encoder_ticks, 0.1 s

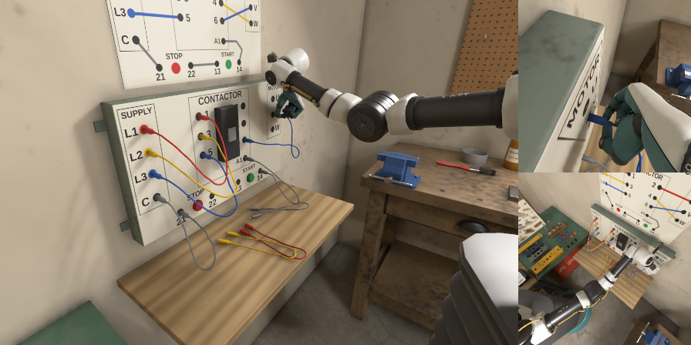R joints 64 38 43 -6 -89 96, 532 -678 317, 49 1 -87, -44 -86 -26, 0, tips 12 36 104, 19 55 107, 6 45 63, -10 43 56, -22 42 51. Torso joints 448. Base. Camera 353 302 549, 23 -88 -41, -97 -24 -2
2773,2482,2543,1984,1041,3138,0,12,36,104,19,55,107,6,45,63,-10,43,56,-22,42,51,448,0,0,2048

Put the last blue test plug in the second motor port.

2775,2481,2540,1984,1044,3135,1,18,45,101,21,46,102,6,45,64,-10,43,57,-21,41,51,448,0,0,2048
